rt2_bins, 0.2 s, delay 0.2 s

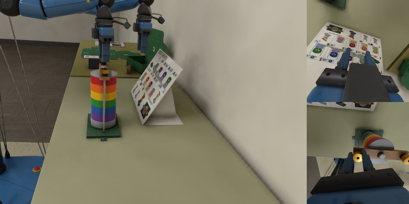R 553 74 267, 0 0 -100, 72 -70 0, 27. L 631 287 283, 0 0 -100, -61 80 0, 46. Base. Camera 1046 -815 513, -27 88 -38, 94 33 9

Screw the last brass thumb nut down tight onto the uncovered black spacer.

0 128 128 128 128 128 212 108 128 128 128 128 128 128 131 128 128 128
